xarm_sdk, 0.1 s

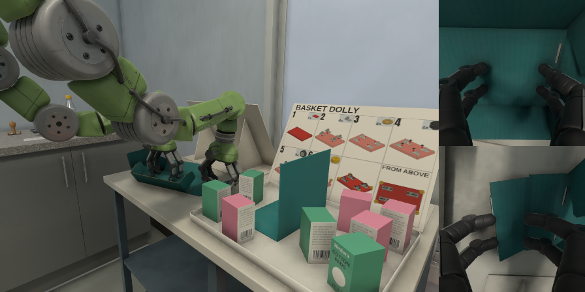R 555 -35 18, -4 15 -99, -30 94 15, 33, tips 18 -27 132, 18 22 131, -18 23 131, -18 -27 131. L 488 178 17, 1 0 -100, -30 96 0, 69, tips 19 44 147, 18 -41 147, -18 -44 147, -18 47 147. Base. Camera 52 -587 320, 66 72 -23, 73 -68 -1
right.set_servo_cartesian([554.6, -35.5, 18.2, 171.2, 0.2, -162.5])
right.set_gripper_position(223)
right.move_thumb(18.3, -26.7, 131.6)
right.move_index(18.4, 22.4, 130.6)
right.move_middle(-18.4, 22.5, 130.6)
right.move_ring(-18.4, -26.9, 131.4)
left.set_servo_cartesian([488.3, 178.3, 16.8, -180.0, 0.4, -162.8])
left.set_gripper_position(465)
left.move_thumb(18.6, 43.8, 146.8)
left.move_index(18.4, -41.2, 146.6)
left.move_middle(-18.4, -44.2, 146.7)
left.move_ring(-18.4, 46.6, 147.0)
base.move(0.0, 0.0, 0.0)

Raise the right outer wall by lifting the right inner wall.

right.set_servo_cartesian([548.2, -15.5, 48.0, 167.2, 0.0, -162.2])
right.set_gripper_position(196)
right.move_thumb(18.3, -22.7, 130.5)
right.move_index(18.4, 22.7, 130.7)
right.move_middle(-18.4, 22.8, 130.7)
right.move_ring(-18.4, -21.8, 130.4)
left.set_servo_cartesian([486.2, 178.2, 9.1, -179.9, 0.0, -162.8])
left.set_gripper_position(498)
left.move_thumb(18.6, 44.7, 146.8)
left.move_index(18.4, -46.5, 147.1)
left.move_middle(-18.4, -44.3, 146.9)
left.move_ring(-18.4, 42.8, 147.7)
base.move(0.0, 0.1, 0.0)
